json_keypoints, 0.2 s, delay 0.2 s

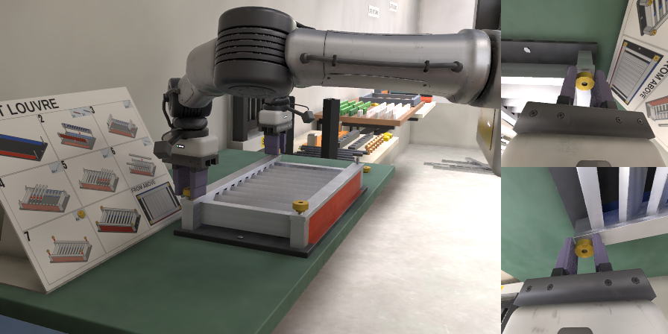R 552 -360 89, 0 0 -100, 20 98 0, 26. L 601 81 89, 0 0 -100, 97 -26 0, 26. Base. Camera 199 1008 365, 29 -93 -23, -95 -30 2
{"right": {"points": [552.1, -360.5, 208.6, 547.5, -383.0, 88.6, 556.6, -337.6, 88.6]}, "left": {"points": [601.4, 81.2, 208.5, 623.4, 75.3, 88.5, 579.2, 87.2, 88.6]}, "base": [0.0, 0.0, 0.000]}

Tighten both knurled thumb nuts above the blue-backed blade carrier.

{"right": {"points": [551.9, -360.5, 208.6, 537.3, -370.0, 88.6, 566.8, -350.7, 88.6]}, "left": {"points": [601.4, 81.1, 208.5, 610.2, 65.6, 88.5, 592.4, 96.8, 88.5]}}
